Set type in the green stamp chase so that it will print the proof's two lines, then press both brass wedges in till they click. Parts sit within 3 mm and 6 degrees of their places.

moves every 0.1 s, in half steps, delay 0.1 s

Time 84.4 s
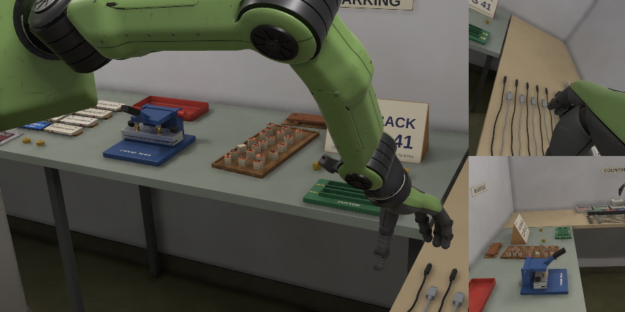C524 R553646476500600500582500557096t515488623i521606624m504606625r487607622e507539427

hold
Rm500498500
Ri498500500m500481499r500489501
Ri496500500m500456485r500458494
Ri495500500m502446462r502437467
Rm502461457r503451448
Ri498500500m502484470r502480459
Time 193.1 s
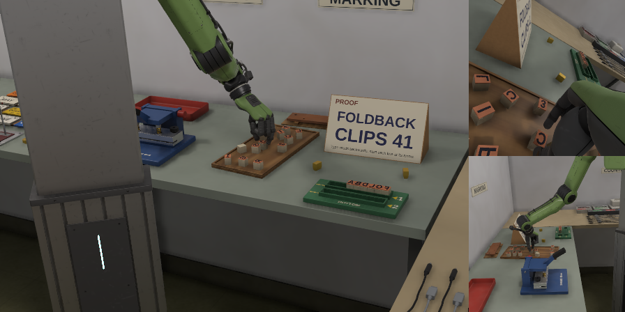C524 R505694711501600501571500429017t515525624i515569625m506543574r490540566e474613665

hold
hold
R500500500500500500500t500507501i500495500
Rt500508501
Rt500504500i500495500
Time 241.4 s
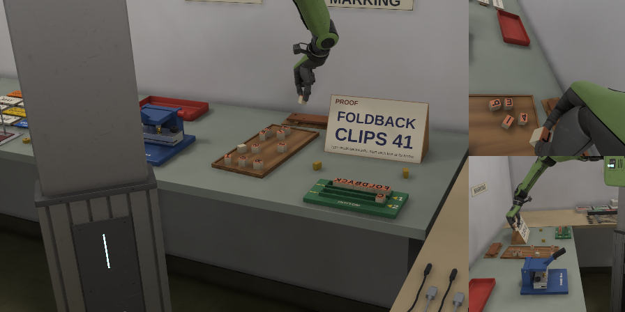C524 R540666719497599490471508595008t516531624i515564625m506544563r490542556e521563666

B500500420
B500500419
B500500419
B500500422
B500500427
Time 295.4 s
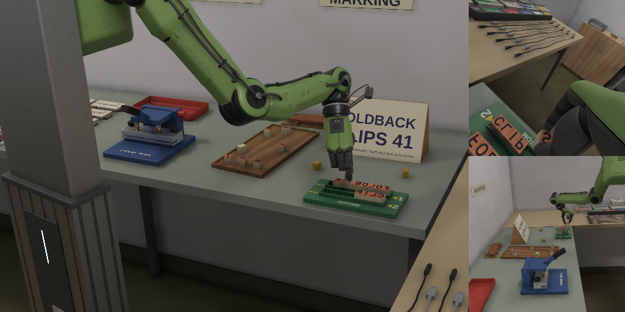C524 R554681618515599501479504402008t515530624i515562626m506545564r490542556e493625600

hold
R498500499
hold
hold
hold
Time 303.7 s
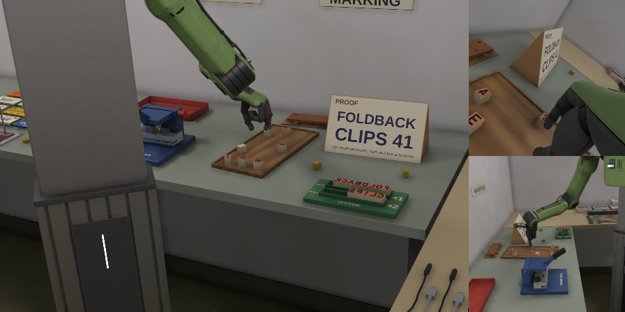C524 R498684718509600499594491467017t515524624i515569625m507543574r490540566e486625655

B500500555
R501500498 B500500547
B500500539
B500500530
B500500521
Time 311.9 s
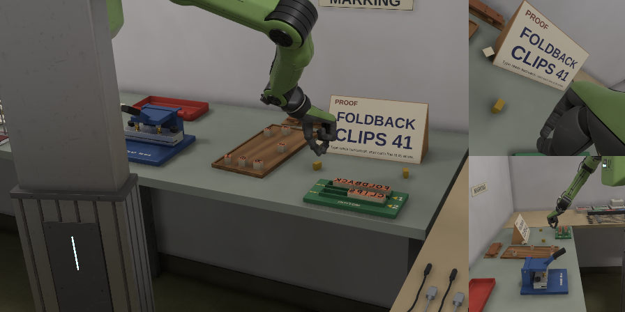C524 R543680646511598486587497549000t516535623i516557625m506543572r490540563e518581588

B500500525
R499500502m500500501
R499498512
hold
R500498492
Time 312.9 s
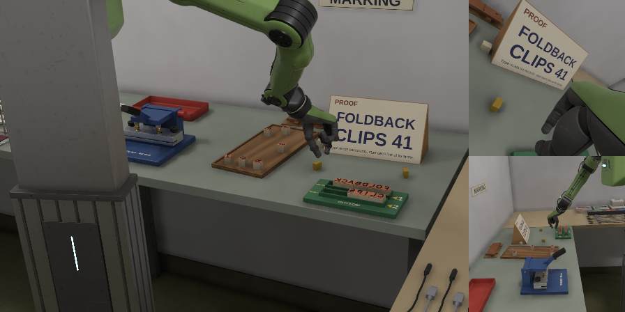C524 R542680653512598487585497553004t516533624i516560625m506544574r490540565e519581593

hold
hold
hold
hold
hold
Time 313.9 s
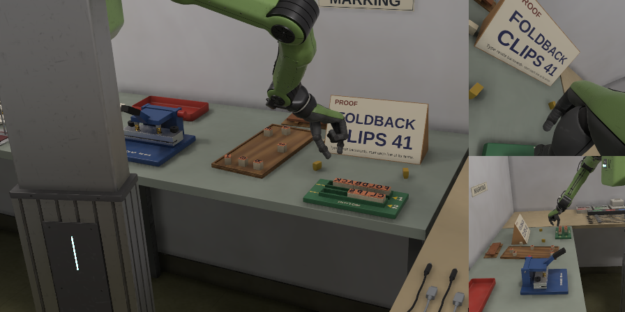C524 R552677643526591469584494553012t515527624i515566625m506544574r490540565e521578595

R569466436460502471500
R558468445467502477500
R542476460474502483500
R522486479484502490500
R506494493495502497500
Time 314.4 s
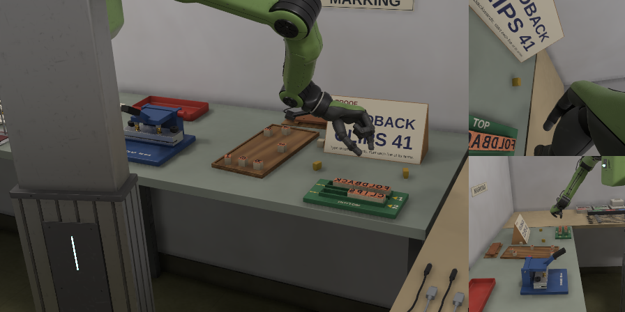C524 R566670630541574447584492554013t515527624i515566625m506544574r490540565e522577596

hold
hold
R500500500
B500500507
B500500519
R499500504 B500500535
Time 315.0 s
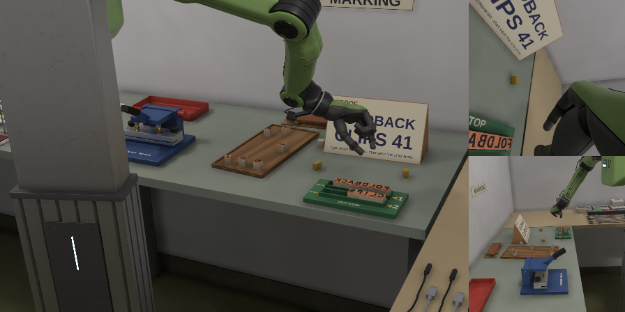C524 R566670633542574448583492555013t515527624i515566625m506544574r490540565e522577599

B500500549
B500500560
R499498504 B500500568
B500500574
B500500577
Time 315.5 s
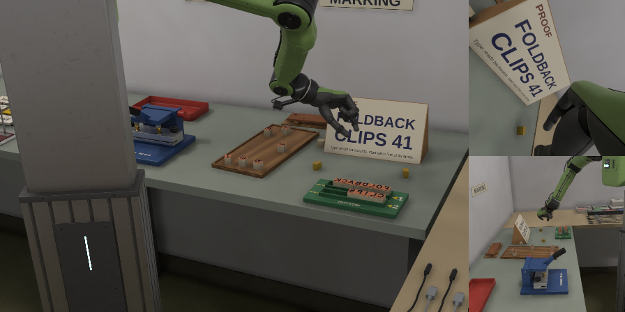C524 R559670669552574458569492572013t515527624i515566625m506544574r490540565e524578625

B500500578
B500500575
B500500570
B500500561
B500500550
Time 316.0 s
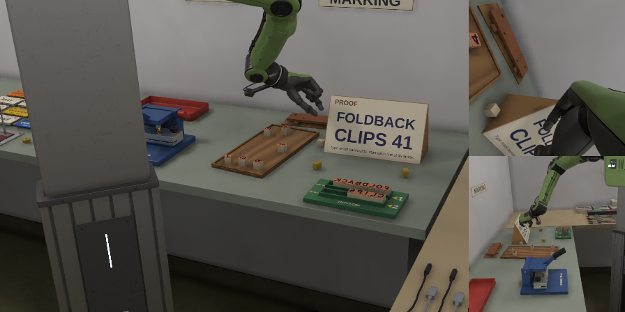C524 R542670705561574471550492586013t515527624i515566625m506544574r490540565e519578651

R501500498 B500500537
B500500523
R501500496 B500500509
R503500497
hold
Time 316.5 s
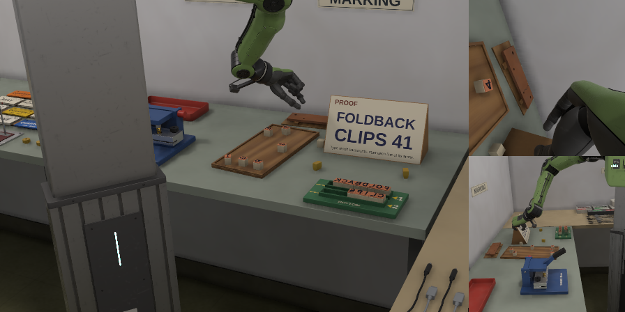C524 R534670718563574477542492591013t515527624i515566625m506544574r490540565e515577665

hold
hold
hold
R500504500
R500518500e500520500
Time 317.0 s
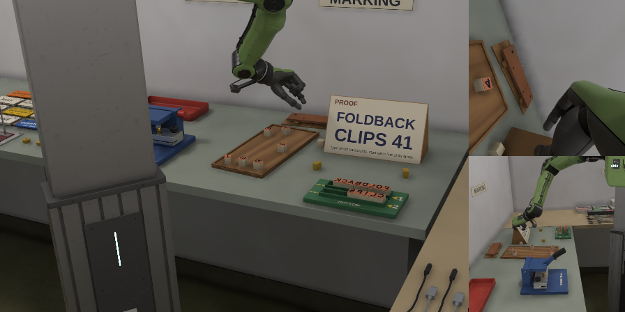C524 R534670718563574477542492590013t515527624i515566625m506544574r490540565e515578665

R500536500e500536500
R498552499e499552496
R498558499e498560491
R498556499e498560491
R500548500e501548498
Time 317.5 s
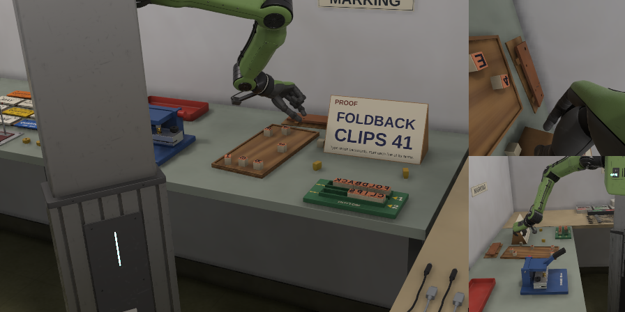C524 R534681718563574476542493590013t515527624i515566625m506544574r490540565e515587664

R500536500e503532511
R498518499
hold
hold
hold
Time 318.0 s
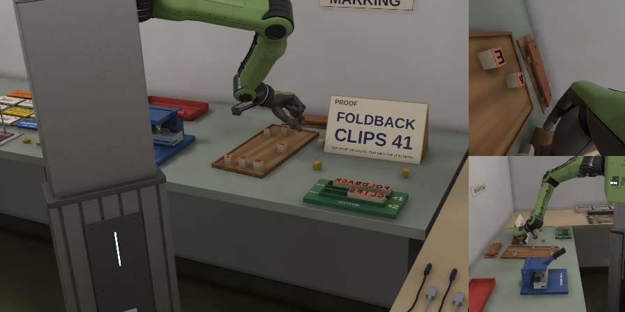C524 R534687718563574477542492590013t515527624i515566625m506544574r490540565e515595665

hold
R523506492495502495500
R546512483490504491500
R554520477488504493500
R546524475488502497500
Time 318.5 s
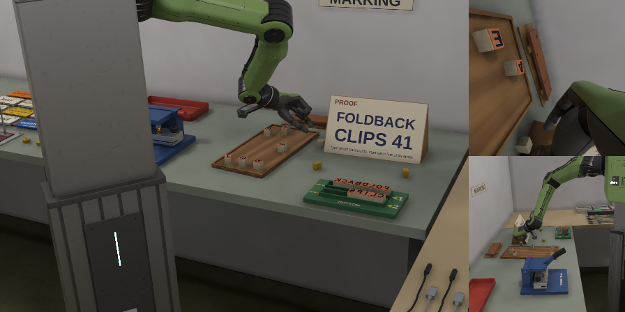C524 R541689715566570472544496590013t515527624i515566625m506544574r490540565e514598662

R529516483492502498500
hold
R500500500
hold
hold
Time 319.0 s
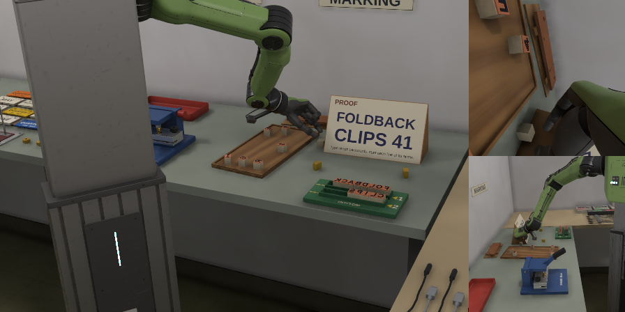C524 R545691713566568468544498590013t515527624i515566625m506544574r490540565e514600660

R503506503501500502500
R509512506501500504500
R511516507501502504500
R509514506503502505500
R505514503503500505500
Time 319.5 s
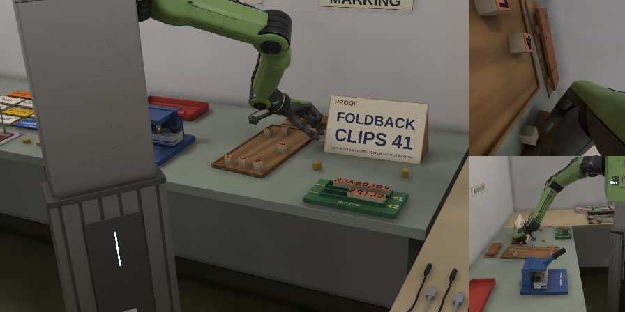C524 R547694714563571469545499589013t515527624i515566625m506544574r490540565e513603659

R502514501502500507500
R500516500502500507500
R500518500504500507500
R500516500502500507500
R500514500503500505500
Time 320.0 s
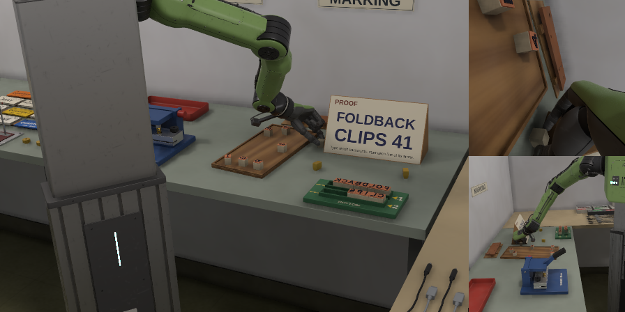C524 R547699714559575470545500589013t515527624i515566625m506544574r490540565e512606658

R500508500
hold
R500500500500500500500
Rt500503500i500496500
Rt500504500
Ri500495500
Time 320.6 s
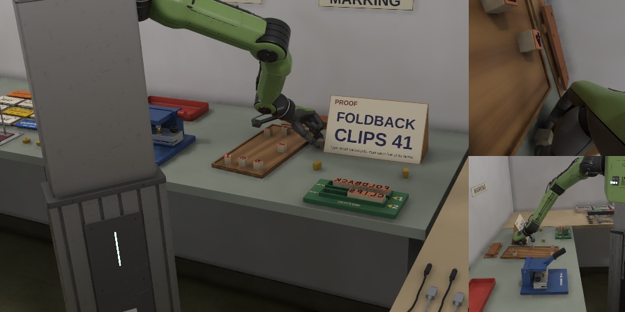C524 R547700714558576470546500589012t515528624i515565625m506544574r490540565e511607657

Rt500503500i500495500
Rt500503500
Rt500501500
Rt501506498i501494497m500500498r500501499
Rt502510497i502490496m500500497r500500497
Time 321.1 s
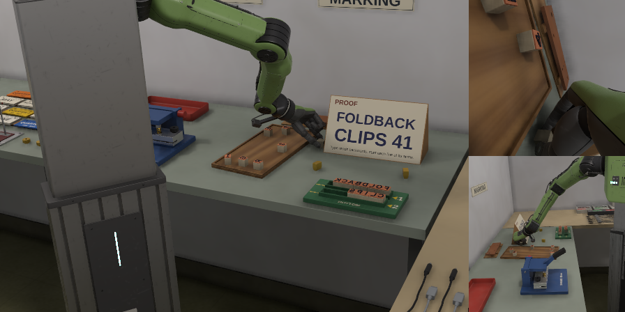C524 R547700714558576470546500589007t515531624i515561626m506543574r490540565e511607657

Rm500500497r500500497
Rt501511497i501491497m500500497r500500497
Rm500500497r500500497
Rm500500497r500500497
Rm500500497r500500497
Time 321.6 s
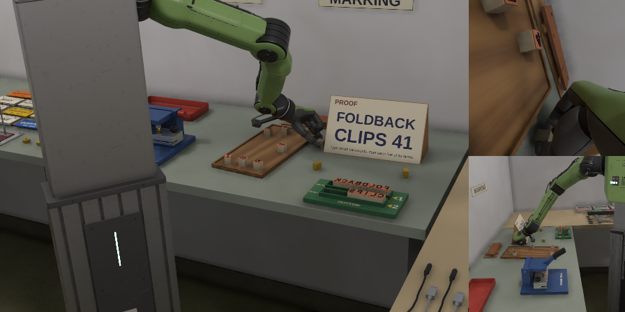C524 R547700714558576470546500589005t515531624i516560625m506544570r490540561e511607657

R500498500
R498486499501500496500m500500497r500501498
R498470499500498492500
R495456505503498490500m500500497r500501498
R487450511507498489500
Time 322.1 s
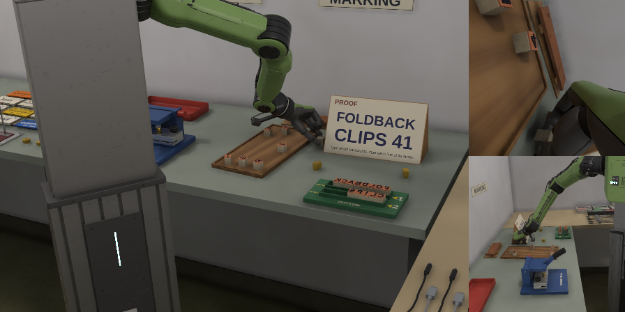C524 R547696714561574471545498589005t515532624i516560625m506544565r490541557e514601660

R467446530514498493500
R446448546523498500500m500501498r500502499
R431460550527498509500
R426474542527500516500
R438490529521500520500
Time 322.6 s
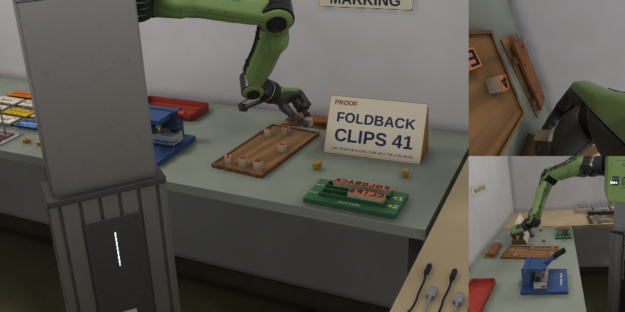C524 R535684724560578485543483588006t515532624i516560625m506545562r490543555e515589671

R453500521516498519500
R475504510507498512500
hold
hold
R500500500
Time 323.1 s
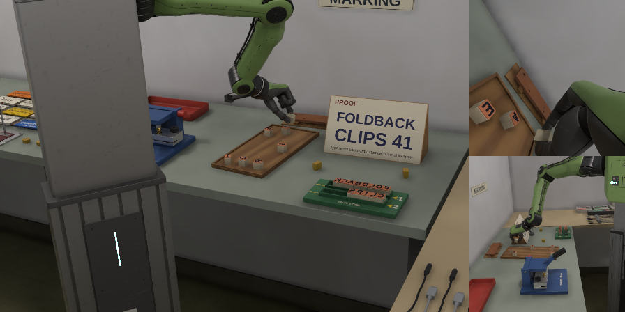C524 R526684728551585493545480587006t515532624i516560625m506545562r490543555e515587674

R500498500
R500490500e500492500
R500474500e501476498
R500456500e499458502
R500444500e498442514
R498442499e497436520
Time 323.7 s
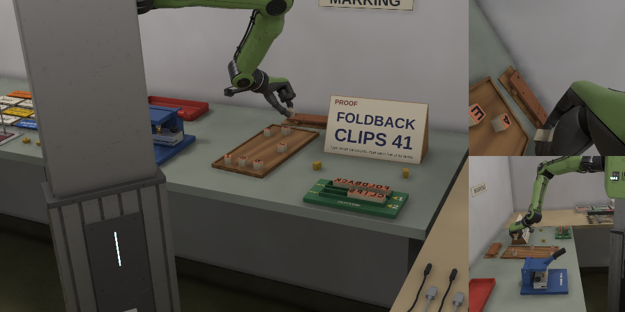C524 R526676728552585493545479587006t515532624i516560625m506545562r490543555e515579675

R500444500e498442514
R500454500e502458494
R500468500e504480476
hold
hold
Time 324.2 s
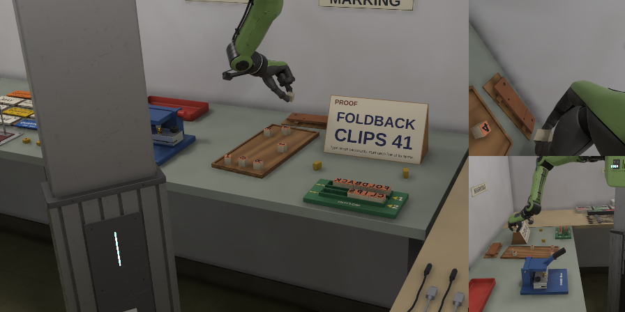C524 R526666728551585493545480587006t515532624i516560625m506545562r490543555e515569673

hold
hold
hold
B500500498
B500500489
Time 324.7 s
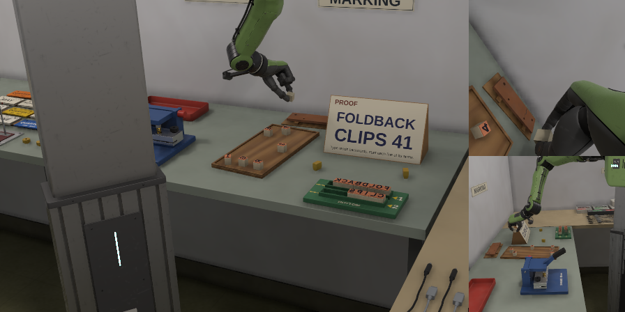C524 R526667728552585493545480587006t515532624i516560625m506545562r490543555e515570674

B500500472
R502500499 B500500454
R503500495 B500500441
B500500433
R501498498 B500500430
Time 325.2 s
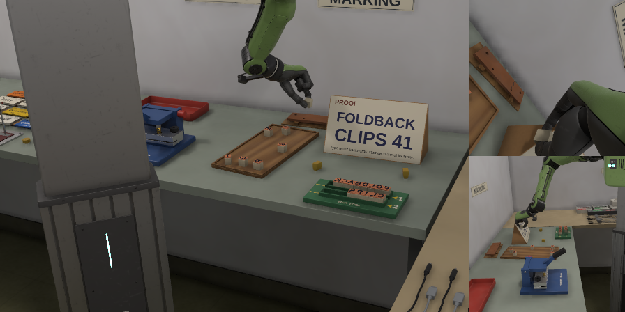C524 R540667709550585486557480580006t515532624i516560625m506545562r490543555e520569661

B500500431
B500500439
B500500450
B500500466
R498500501 B500500484
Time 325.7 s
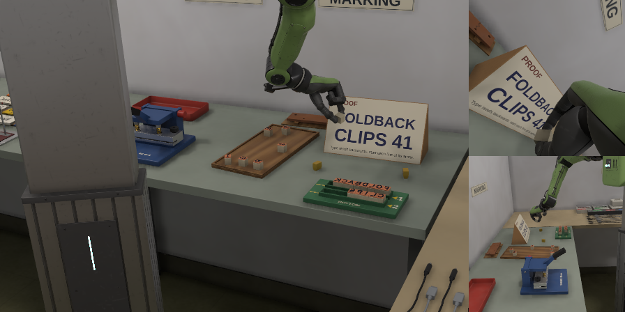C524 R557667675546586475573480565006t515532624i516560625m506545562r490543555e527568630

R497500503
R497498505
hold
hold
hold
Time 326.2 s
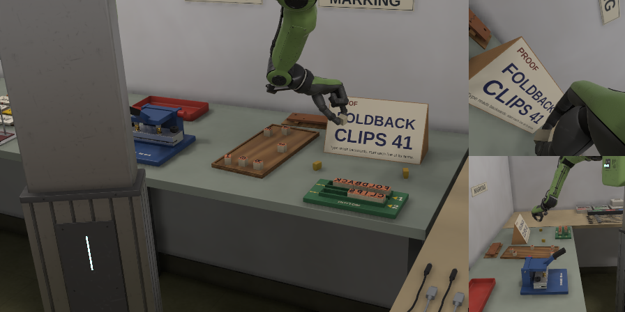C524 R557666675546585475574480565006t515532624i516560625m506545562r490543555e527569629

R494506515508500508500
R485516533516498517500
R474524549524498527500
R462532556529496537500
R453534560534494544500
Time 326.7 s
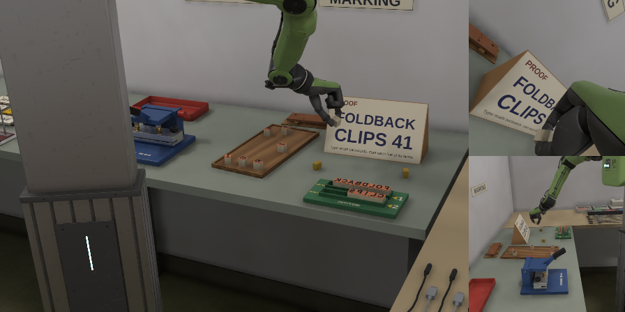C524 R552672684529595489576484563006t515532624i516560625m506545562r490543555e526573626

R447534558533494546500
R448530556534496544500
R448530554536496545500
R449528552538498545500
R452526549538498543500
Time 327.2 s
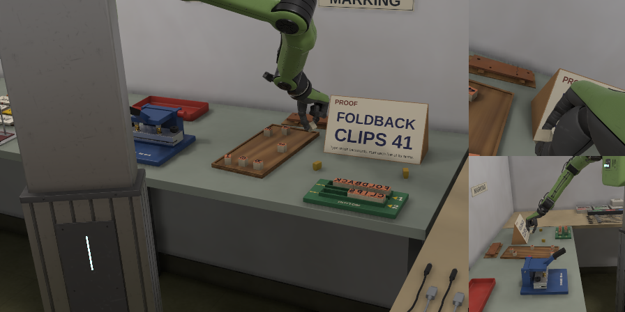C524 R537680699489597520578495563006t515532624i516560625m506545562r490543555e521584620

R456526548539500541500
R460528547541502540500
R461532545542506538500
R461534543539508533500
R465532538532508527500
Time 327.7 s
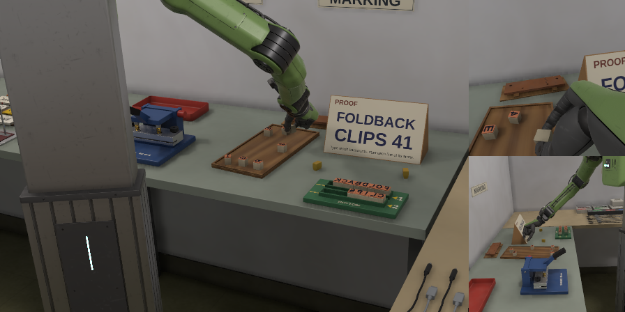C524 R526686711462578549580501560006t515532624i516560625m506545562r490543555e512601616

R471526530524506519500
R483514516514502510500
hold
R500500500500500500500
hold
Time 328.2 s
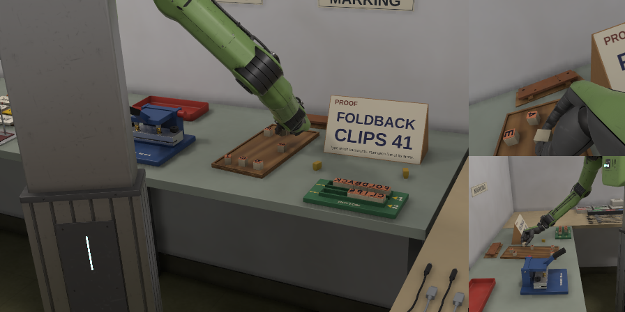C524 R521689716455565561581502558006t515532624i516560625m506545562r490543555e502614619

R500502500
R501508498498504499500
R499516498498506501500
R499522498498504499500
R498522499501502496500
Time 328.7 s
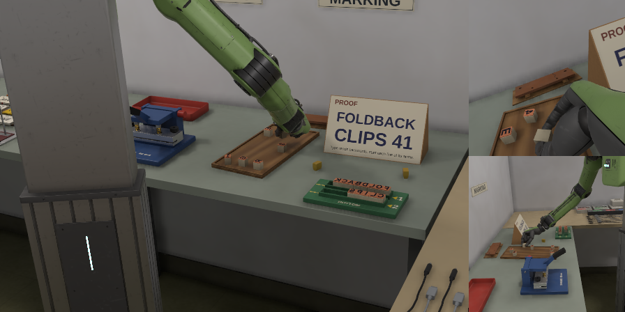C524 R521692716457566562583503556006t515532624i516560625m506545562r490543555e500616620

R500520500
R498518499502500499500
R498514499502500499500
R500512500501500498500
Rt501511497i501492498
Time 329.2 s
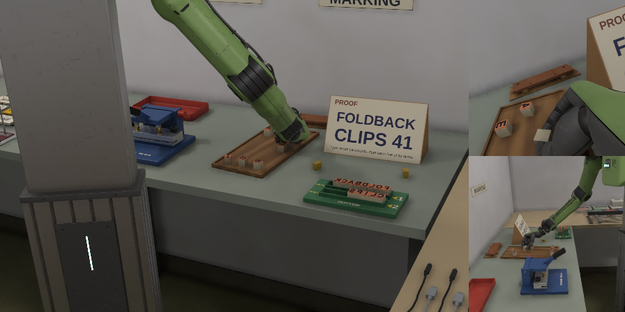C524 R521697716458566563583500556006t515532624i516560625m506545562r490543555e497619622

hold
hold
hold
Rt501507498i501492498
Rt500502499i500497499
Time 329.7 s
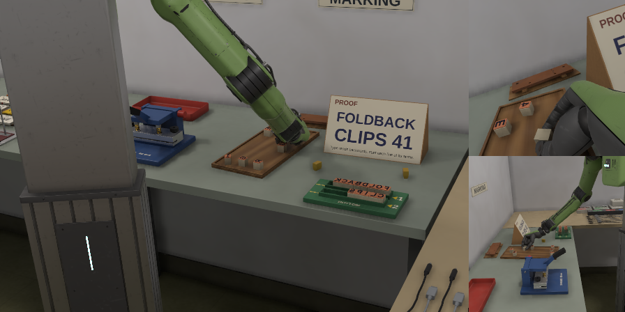C524 R521697716458566563583500556005t515533624i515561626m506545562r490543555e497620622

Rt500499500i500501500
Rt500498500i500502500
Rt500497500i500503500
hold
Ri499503500m500500502r500499502
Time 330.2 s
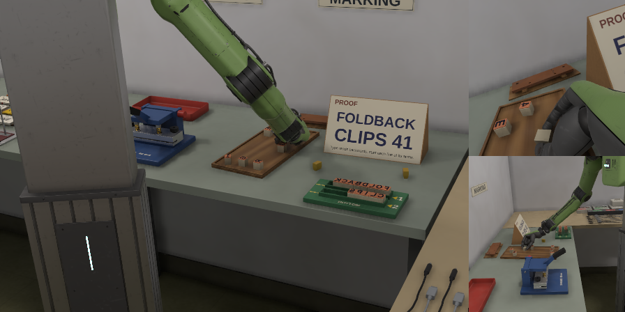C524 R521697716458566563583500556011t515529624i515564626m506545562r490543555e497620622

Rm500499505r500498506
R500498500t500496501i500504500m500499508r500497506
R500482500498498499500m500499504r500498506
R499468502496498501500m500500502r500499505
R499462512489508501500m500500502
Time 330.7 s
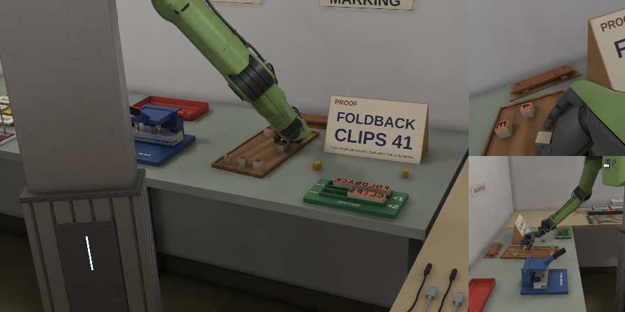C524 R521694716458567561583501556016t515525625i515569626m507544569r490540564e499617620

R496468524481520501500
R496476532476532498500m500500502r500500501
R499486535474542497500m500500502
R506490531472548497500m500500502
R511492522472550497500m500500502
